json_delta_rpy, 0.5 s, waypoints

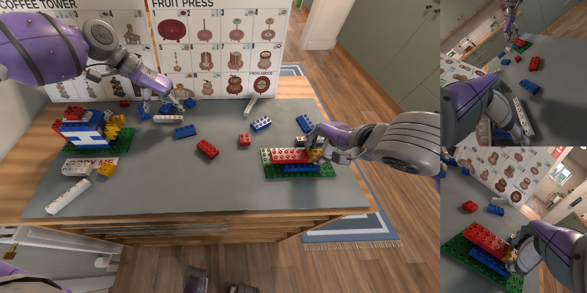R 460 -158 52, 2 0 -100, 95 30 2, 25, tips 15 26 124, 23 67 125, 7 67 124, -10 43 56. L 503 294 60, 0 0 -100, -25 97 -1, 71, tips 15 12 123, 16 -104 124, 6 -44 75, -10 -40 66. Base. Head 15 55. Camera 157 19 435, 55 15 -82, 26 -96 0

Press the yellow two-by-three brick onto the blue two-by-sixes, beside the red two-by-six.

{"right": {"position": {"x": -0.3, "y": -0.3, "z": 0.6}, "rotation": {"roll": -0.1, "pitch": 0.5, "yaw": 0.1}, "thumb": {"thumb_x": 0.1, "thumb_y": -1.0, "thumb_z": 0.0}, "index": {"index_x": 0.3, "index_y": 1.4, "index_z": 0.1}, "middle": {"middle_x": -0.2, "middle_y": 1.4, "middle_z": 0.2}, "ring": {"ring_x": 0.0, "ring_y": -0.4, "ring_z": 0.0}}, "left": {"position": {"x": 1.0, "y": 0.7, "z": -25.4}, "rotation": {"roll": 0.4, "pitch": 0.6, "yaw": -0.5}, "grip": 0.75, "thumb": {"thumb_x": -0.4, "thumb_y": -0.5, "thumb_z": 0.3}, "index": {"index_x": 0.6, "index_y": -1.4, "index_z": 0.3}, "middle": {"middle_x": -0.1, "middle_y": 0.2, "middle_z": -1.0}, "ring": {"ring_x": 0.0, "ring_y": -0.3, "ring_z": -0.3}}, "base": {"forward": 0.1, "left": -0.1, "turn_left": 0.0}}
